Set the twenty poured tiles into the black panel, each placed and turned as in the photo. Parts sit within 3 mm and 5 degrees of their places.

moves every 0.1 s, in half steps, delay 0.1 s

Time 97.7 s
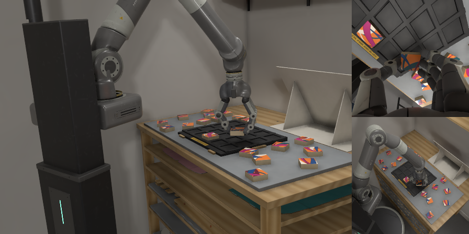C513 R547594597503600499599497487046t500465676i530533678m500534678r470533678e481448604

R424500586500452500500
R424500588501452502500
R424506586501452502500e461490517
R428514581501456502500e470496520
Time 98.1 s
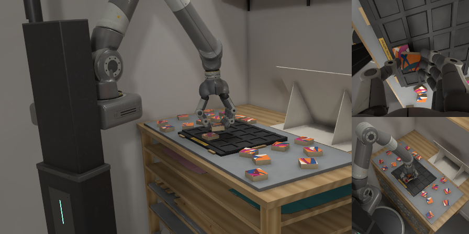C513 R530594617504600500597496524046t500465676i530533678m500534678r470533678e470445606

R449520557501470502500e488504518
R475526529502484501500
R490524511502494501500
R499518502
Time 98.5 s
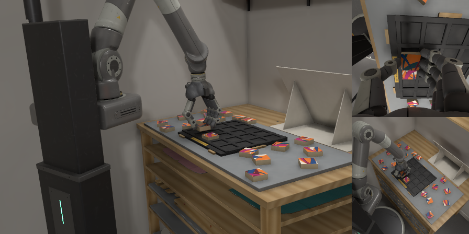C513 R521600628503600501590497544046t500465676i530533678m500534678r470533678e470447610

R500508500
hold
hold
R500500500
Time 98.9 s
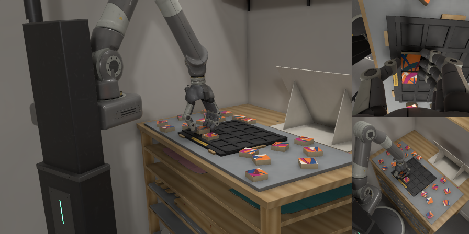C513 R521601628503600502590497544046t500465676i530533678m500534678r470533678e471447610

R500502500
R500504500
R500506500500498500500
R500508500
